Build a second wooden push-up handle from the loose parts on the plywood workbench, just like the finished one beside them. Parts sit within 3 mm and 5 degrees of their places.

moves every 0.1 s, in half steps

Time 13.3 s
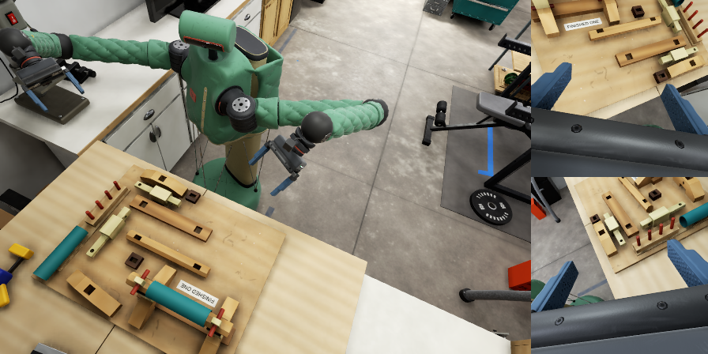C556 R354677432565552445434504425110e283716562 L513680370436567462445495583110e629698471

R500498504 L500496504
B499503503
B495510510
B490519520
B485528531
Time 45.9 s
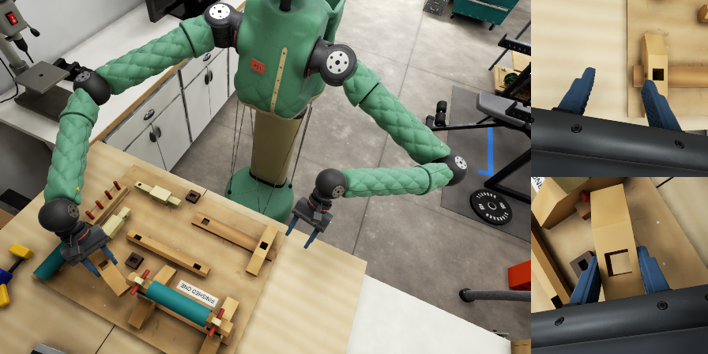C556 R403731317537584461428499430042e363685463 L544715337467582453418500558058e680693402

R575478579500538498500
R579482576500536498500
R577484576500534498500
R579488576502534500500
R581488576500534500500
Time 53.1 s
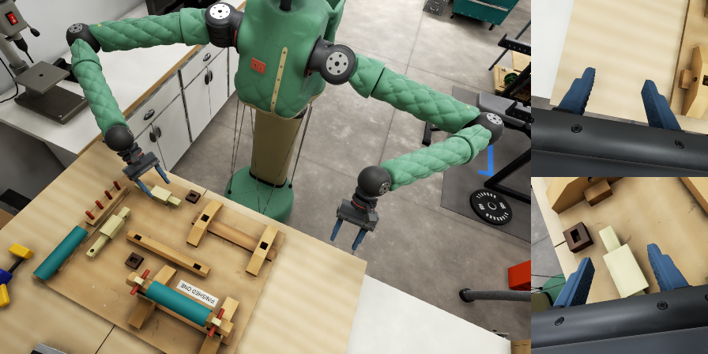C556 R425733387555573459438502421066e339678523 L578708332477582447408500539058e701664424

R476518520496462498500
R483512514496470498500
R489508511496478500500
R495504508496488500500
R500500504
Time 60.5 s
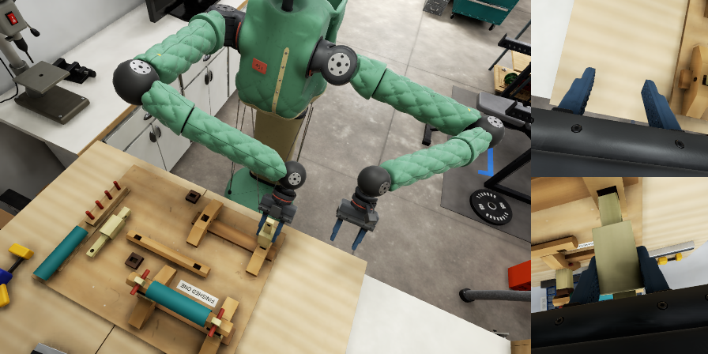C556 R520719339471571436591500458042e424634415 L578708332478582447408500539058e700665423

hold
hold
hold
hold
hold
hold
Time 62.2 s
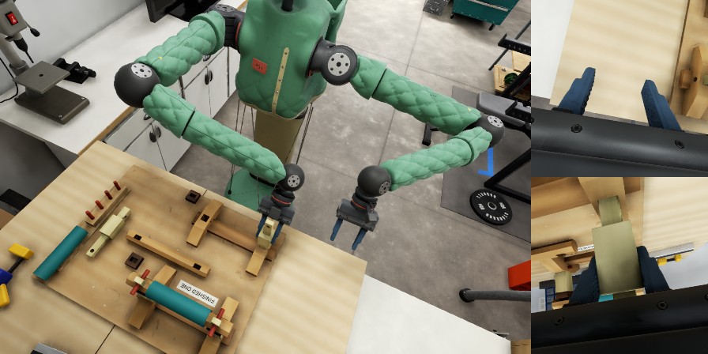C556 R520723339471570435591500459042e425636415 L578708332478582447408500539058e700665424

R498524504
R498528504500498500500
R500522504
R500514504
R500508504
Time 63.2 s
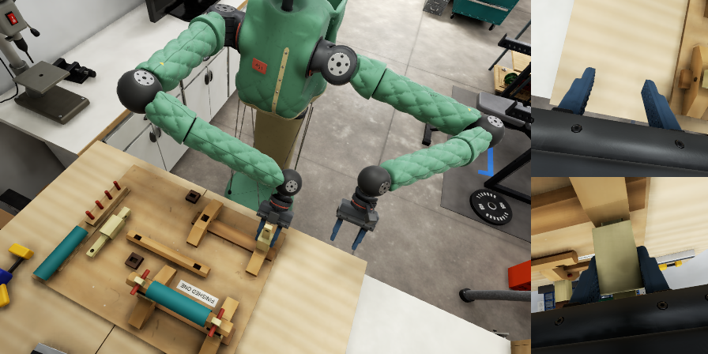C556 R520730339471570435592500460042e425641414 L578708332478582447408500539058e700665424

hold
R498504504
R498512504
R500512504
R500504504500500500516
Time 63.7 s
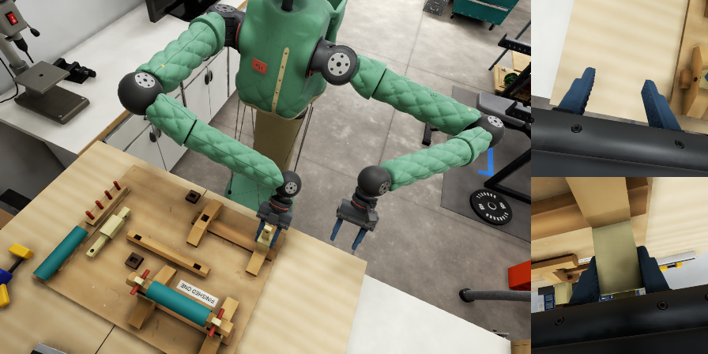C556 R520732339471570435592500460042e426642414 L578708332478582447408500539058e700665424

R500500504
hold
hold
R499492506
R506476523
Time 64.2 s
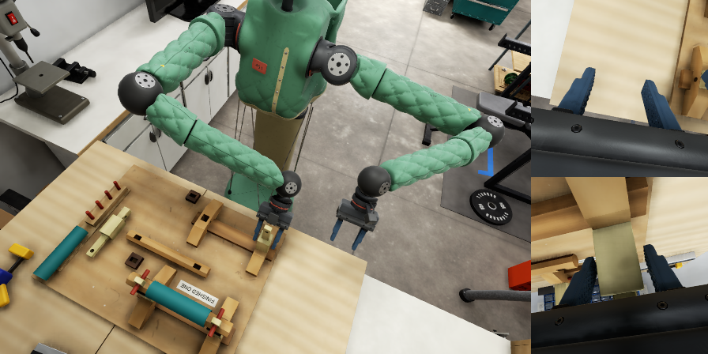C556 R520732340472570435592500460058e426642414 L578708332478582447408500539058e700665424

R514456542
R517440558
R509436571500502500500
R476446582500508500500
R438462585500514500478
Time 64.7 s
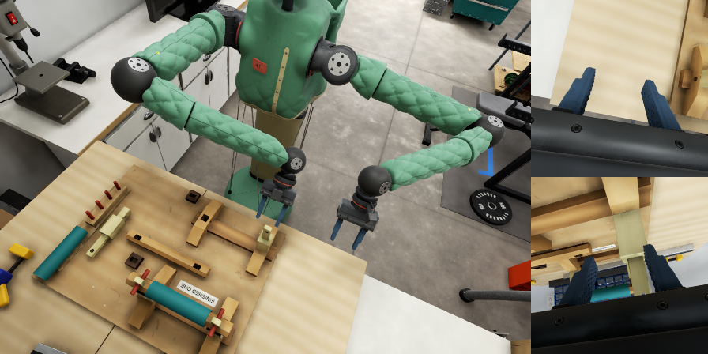C556 R520719356470570435590500457058e423633416 L578708332477582447408500539058e700665424

R408474576500518500500
R395480566500518500500
R390486558500516500500
R388490554502514500500
R385492549502514500500
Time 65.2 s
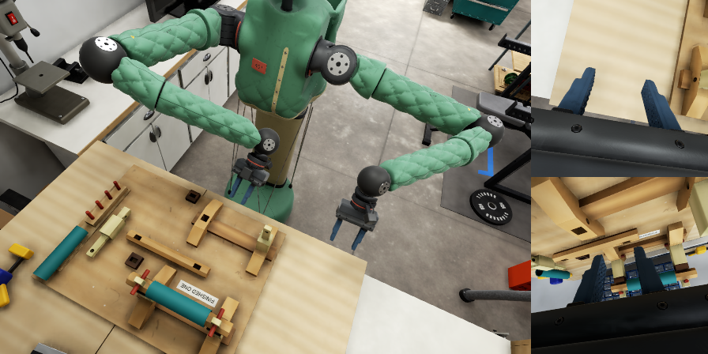C556 R493716371462571440584500446036e402628428 L578708332477582447408500539058e700665423

R387492544500512500500
R384494541500512500500
R384498539500512500500
R380500537502514500500
R382500533502512500500
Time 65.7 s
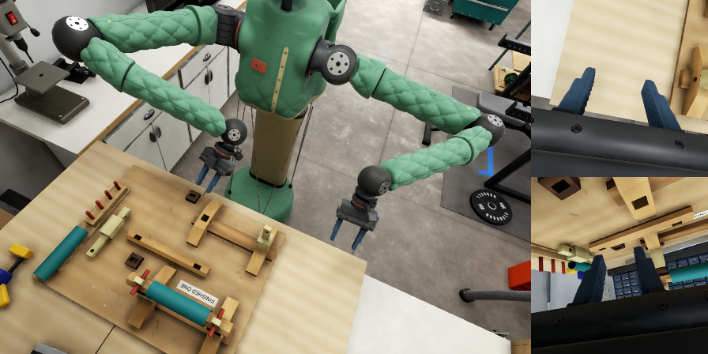C556 R463715381456571445577500437036e379627446 L578708332477582447408500539058e700664424

R383502529500512500500e430502578
R385502527500512500500
R383504525500512500500
R383506523500510500500
R380510521500512500500
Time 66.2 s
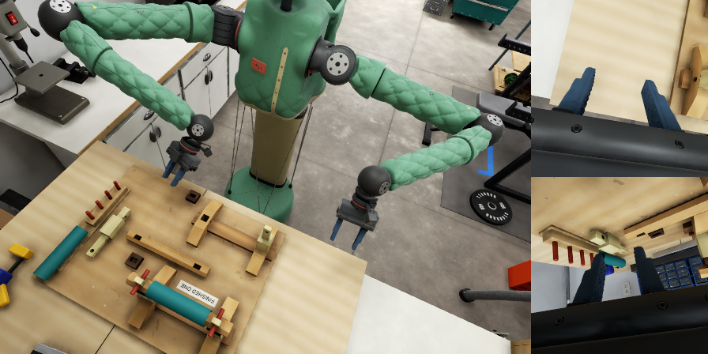C556 R433717387451571450571499430036e360628469 L578708332477582447408500539058e701665424

R378510517500512500500e450514582
R382512513500512500500e459512574
R383514509500512500500e463514571
R383520505500514500500
R384522499500514500500
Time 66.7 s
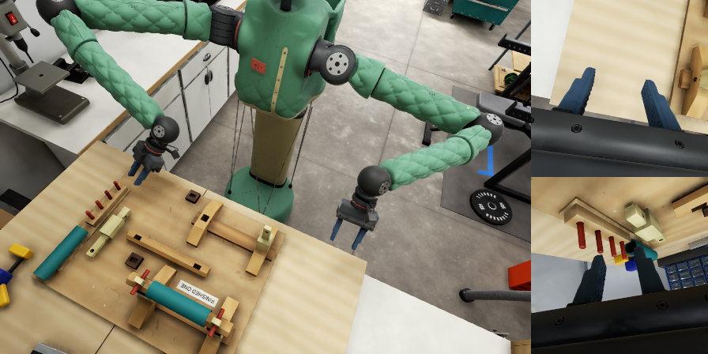C556 R403722388446572456563499422036e348632491 L578708332477582447408500539058e701665424

R388528489500514500500
R391532482500512500500
R416528480500508500500
R441522482500504500500e501510494
R473510491
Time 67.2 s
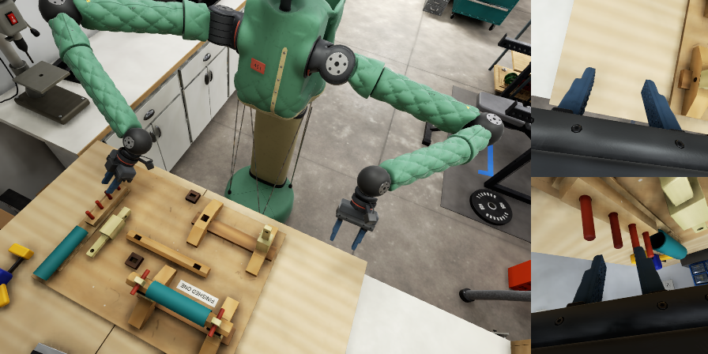C556 R381729383443572461557500418036e345637499 L578708332478582447408500539058e701665424

hold
hold
R502498504
hold
hold
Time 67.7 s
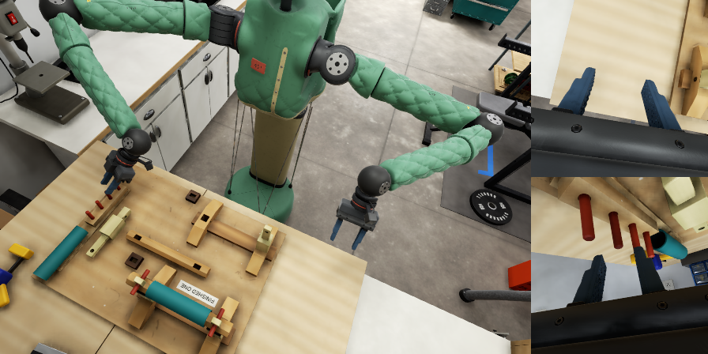C556 R381729383443572460557500418036e345637499 L578708332477582447408500539058e701665424

R498500502
R498500500
hold
hold
hold
R496508502500502500500
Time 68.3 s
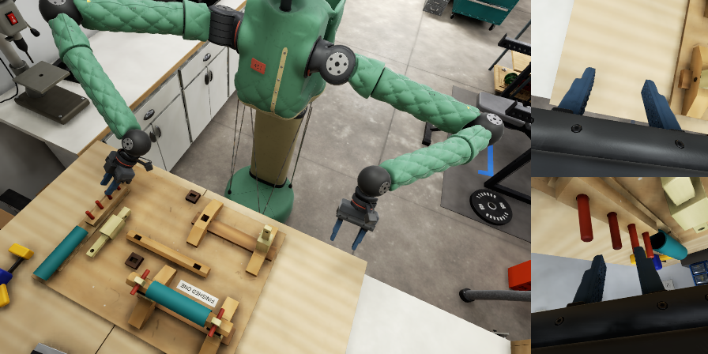C556 R381730383443572460557500418036e345637499 L578708332478582447408500539058e701664424

R494520499
R492524497
R492518497
R494510501
hold
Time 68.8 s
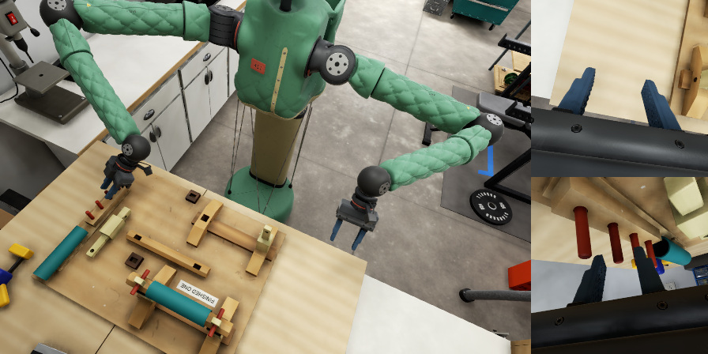C556 R379735382442572461556500417036e345640497 L578708332478582447408500539058e701665424

R500498504
R500498504500500500464
hold
hold
hold
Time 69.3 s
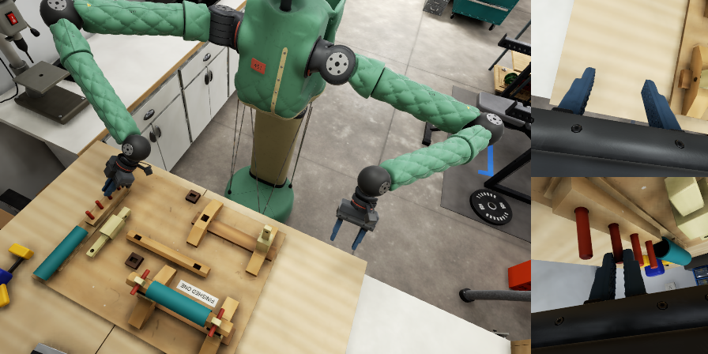C556 R380735382442572461556500417011e345640497 L578708332478582447408500539058e701665424

hold
hold
R500494504 L495496506
R500476504 L473492508
R500456502500500498500 L445486511500500500460
R508456501501504490500 L416480512502500498460e436602416
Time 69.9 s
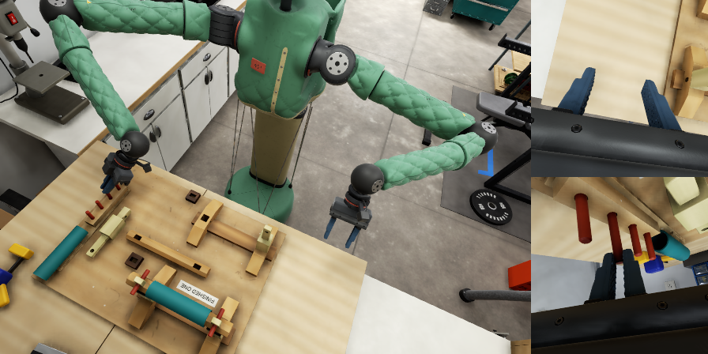C556 R380729382443572461556499417011e345638498 L571706334477582447408500539058e698670420

R518466498502510482500 L400476513502500498460e411608399
R535478495502514474500 L392476514502500498460
R549486491503516468500 L394478514502498498465
R565488490502518462500e511504467 L392476518
R574490487502518462500e514502461 L396476516502500500500
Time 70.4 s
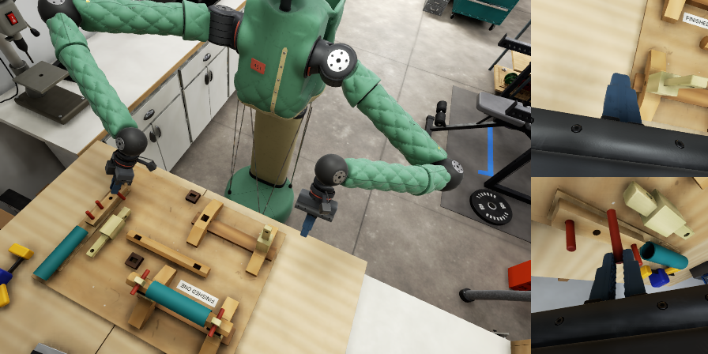C556 R392725379459586470542488410011e346637496 L544701336479583449408500538000e674693396

R586490484501518464500 L396476518502500498500
R596492481503518464500 L396476518502500498500
R602496480504516462500 L404482515
R609498476502516462500e524520438 L418492512502500500500
R615500475502518462500e529522432 L451508509
